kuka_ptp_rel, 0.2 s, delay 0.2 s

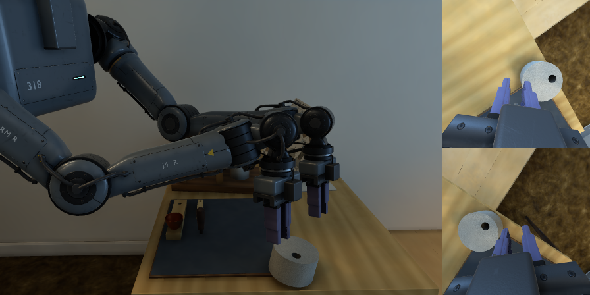R joints 40 -8 -32 67 14 -107 42, 600 -40 157, 8 -16 -98, -44 -89 11, 22. L joints 44 -11 1 56 0 -94 -20, 674 114 141, 9 -16 -98, -44 -89 10, 23. Torso joints 504. Base. Camera 659 -606 528, -28 90 -32, 96 30 -1

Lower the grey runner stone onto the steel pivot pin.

R: PTP_REL {A1 -0.04, A2 0.04, A3 -0.06, A4 0.01, A5 0.18, A6 0.03, A7 -0.14}
L: PTP_REL {A1 -0.08, A2 0.00, A3 -0.01, A4 0.05, A5 0.02, A6 0.02, A7 -0.02}
SET_torso({t1 -17.9})
